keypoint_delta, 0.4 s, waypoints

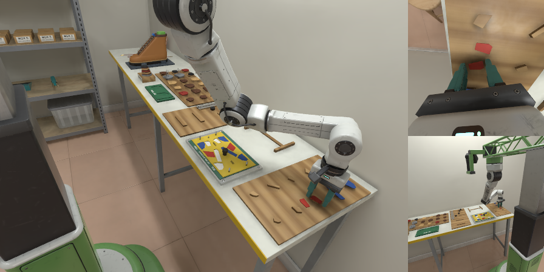R 398 569 502, 0 100 0, -70 0 72, 43. Base. Camera 1450, 3 57 82, 100 -5 0

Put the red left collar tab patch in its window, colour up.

R500502500489499512511500489 B500500500
